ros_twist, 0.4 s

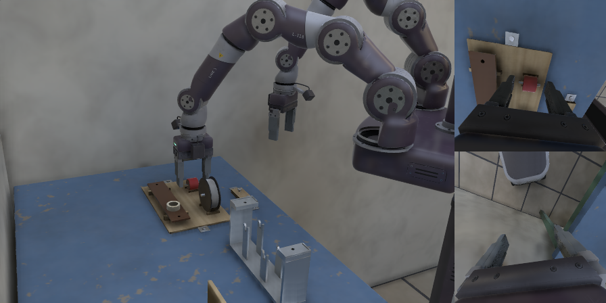R 413 -17 106, 0 0 -100, 0 100 0, 94. L 510 301 35, 0 0 -100, -55 -84 0, 63. Base. Camera -167 1170 550, 51 -78 -37, -83 -56 3

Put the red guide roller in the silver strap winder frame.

right_twist: {linear: {x: 0.000, y: 0.000, z: 0.000}, angular: {x: 0.00, y: 0.00, z: 0.00}}
right_gripper: {position: 0.094}
left_twist: {linear: {x: -0.001, y: -0.001, z: -0.017}, angular: {x: 0.00, y: 0.00, z: 0.00}}
left_gripper: {position: 0.063}
cmd_vel: {linear: {x: 0.000, y: 0.000}, angular: {z: 0.000}}
